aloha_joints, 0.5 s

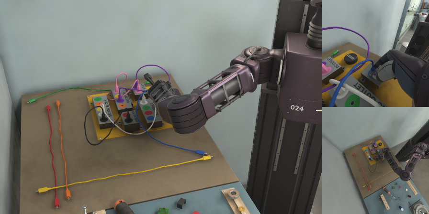R joints 86 26 114 127 -115 -35 107, -33 -467 39, -42 -44 -79, -71 70 -1, 0, tips 13 31 104, 14 49 105, 5 38 52, -9 36 47, -18 35 43. Torso joints 571. Base. Camera 1180 -175 829, -81 -21 -55, -24 97 -1
[1.509, 0.462, 1.983, 2.210, -1.999, -0.609, 1.874, 0.00, 0.013, 0.031, 0.104, 0.014, 0.049, 0.105, 0.005, 0.038, 0.052, -0.009, 0.036, 0.047, -0.018, 0.035, 0.043, 0.571, 0.000, 0.000, 0.000]

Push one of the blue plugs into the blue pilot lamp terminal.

[1.725, 0.541, 2.075, 2.330, -1.528, -0.199, 1.239, 0.00, 0.017, 0.064, 0.086, 0.020, 0.017, 0.086, 0.005, 0.038, 0.052, -0.009, 0.036, 0.047, -0.018, 0.035, 0.043, 0.570, 0.000, 0.000, 0.000]
